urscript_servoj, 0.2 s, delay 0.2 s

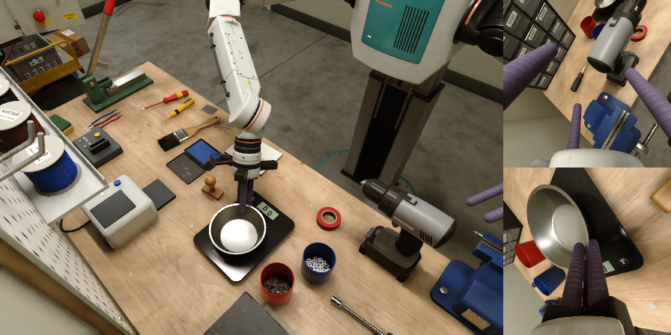R joints 97 26 68 88 65 53 52, 738 -3 56, 42 28 -86, 11 -96 -25, 9. L joints 151 117 49 121 78 76 -67, 542 433 244, 68 -48 -56, -70 -64 -30, 116. Torso joints 779. Camera 1033 357 771, -43 -47 -77, -70 71 -4
servoj([1.6947, 0.4531, 1.1907, 1.5330, 1.1386, 0.9223, 0.9088]) # right
rq_move(236) # right
servoj([2.6439, 2.0448, 0.8495, 2.1118, 1.3700, 1.3210, -1.1762]) # left
rq_move(0) # left
set_torso([0.779])

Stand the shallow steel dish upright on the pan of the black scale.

servoj([1.6782, 0.4484, 1.1856, 1.5247, 1.1234, 0.9056, 0.9224]) # right
rq_move(255) # right
servoj([2.6442, 2.0443, 0.8481, 2.1104, 1.3709, 1.3201, -1.1770]) # left
